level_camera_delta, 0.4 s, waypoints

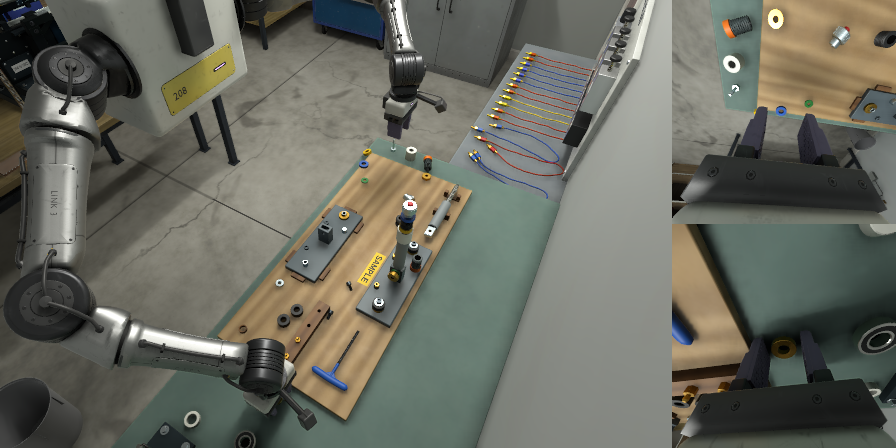R -134 850 249, -1 100 1, -52 0 -86, 40. L 164 681 904, 0 100 0, -52 0 -85, 40. Base. Camera 865, -1 77 64, 100 1 0

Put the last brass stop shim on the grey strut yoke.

R500502500500500500500 L500500500 B500500500
